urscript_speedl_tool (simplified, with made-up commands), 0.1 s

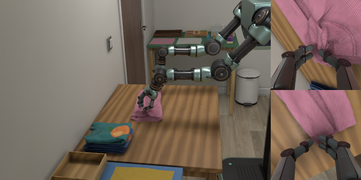R 105 806 1922, -13 99 -9, -79 -4 62, 11, tips 0 -15 145, 12 13 146, -12 14 147. L -9 808 1628, -45 87 20, 61 46 -65, 12, tips 0 15 146, 12 -14 147, -12 -14 147. Base. Camera 861, -3 39 92, 100 7 0

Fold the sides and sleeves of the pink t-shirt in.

right: speedl(in_tool([-0.002, 0.002, 0.013, -0.07, 0.01, 0.10]), a=5)
right: rq_move(231)
right: set_thumb([0.000, 0.000, 0.000])
right: set_index([0.000, 0.000, 0.000])
right: set_middle([0.000, 0.000, 0.000])
left: speedl(in_tool([-0.016, -0.008, 0.017, 0.09, -0.13, 0.47]), a=5)
left: rq_move(230)
left: set_thumb([0.000, 0.000, 0.000])
left: set_index([0.000, 0.000, 0.000])
left: set_middle([0.000, 0.000, 0.000])
set_base([0.000, 0.000, 0.00])
